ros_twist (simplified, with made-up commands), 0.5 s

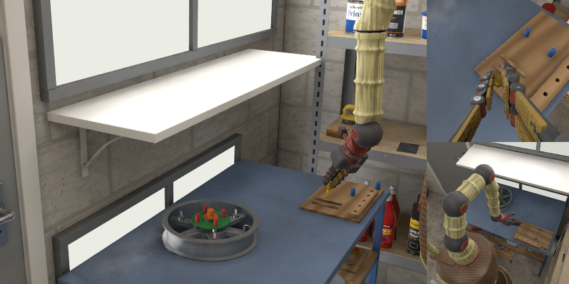R 480 -209 124, 42 -50 -76, -77 -64 0, 11. Base. Camera 172 1495 819, 36 -87 -32, -92 -39 2

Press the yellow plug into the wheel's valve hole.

twist: {linear: {x: 0.119, y: 0.210, z: 0.015}, angular: {x: 0.00, y: 0.00, z: 0.29}}
gripper: {position: 0.007}
cmd_vel: {linear: {x: 0.000, y: 0.000}, angular: {z: 0.000}}
